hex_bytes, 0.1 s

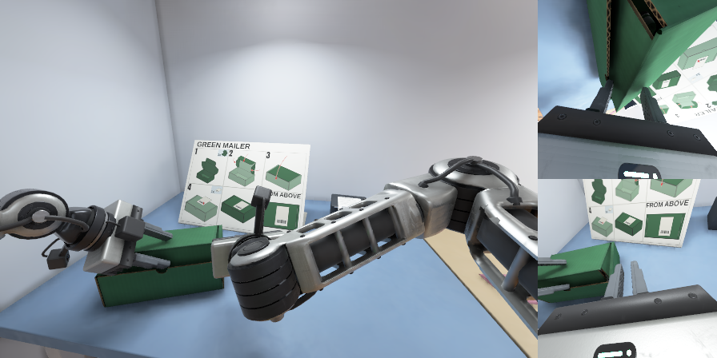R -48 246 369, -21 39 90, 97 -1 23, 14. L -214 274 378, 48 68 56, -19 -54 82, 48. Base. Head -18 18. Camera 378, 0 31 95, 100 0 0

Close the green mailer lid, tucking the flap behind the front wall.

800800800800800800DEE7F67F87F089F807790837800800800800800
